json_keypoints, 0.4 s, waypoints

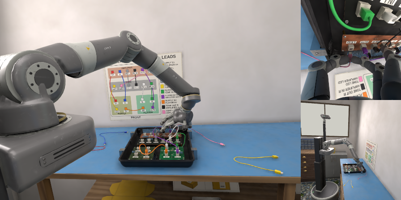R 784 -62 54, 36 45 -82, -49 84 24, 4, tips 0 -16 159, 30 95 176, 0 11 160, -30 94 177. Base. Camera -128 -424 437, 85 50 -19, 49 -87 -8
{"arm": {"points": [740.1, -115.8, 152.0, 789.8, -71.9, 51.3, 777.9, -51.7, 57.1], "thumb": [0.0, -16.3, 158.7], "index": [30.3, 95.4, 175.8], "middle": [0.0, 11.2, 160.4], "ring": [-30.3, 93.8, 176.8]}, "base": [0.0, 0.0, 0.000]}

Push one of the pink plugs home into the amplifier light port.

{"arm": {"points": [739.6, -109.8, 152.1, 783.8, -72.0, 46.7, 774.6, -54.8, 50.9], "thumb": [0.0, -8.2, 154.7], "index": [30.3, 95.0, 176.5], "middle": [0.0, 0.2, 154.4], "ring": [-30.3, 94.8, 175.8]}}
